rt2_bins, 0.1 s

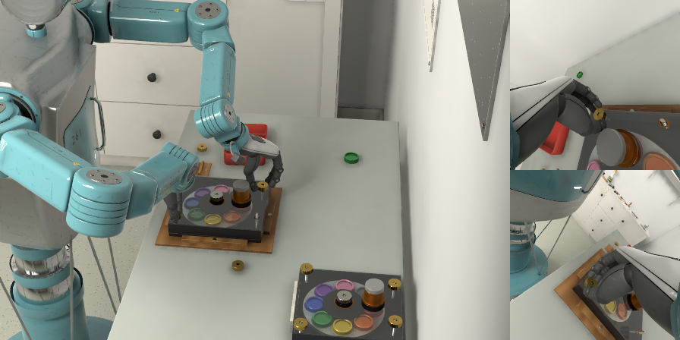R 350 -74 59, 0 -1 -100, -19 98 -1, 16, tips 17 32 124, 24 63 125, 6 63 124. L 522 51 61, 0 0 -100, -77 -64 0, 24, tips 13 -27 124, 23 -66 125, 6 -66 125. Base. Camera 690 -1465 1150, -10 82 -57, 99 12 -1

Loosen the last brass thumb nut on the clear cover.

0 128 128 128 128 128 167 251 128 128 128 128 128 128 128 128 128 128 128 128 128 129 90 189 128 128 128 128 128 128 128 128 128 128 128 128
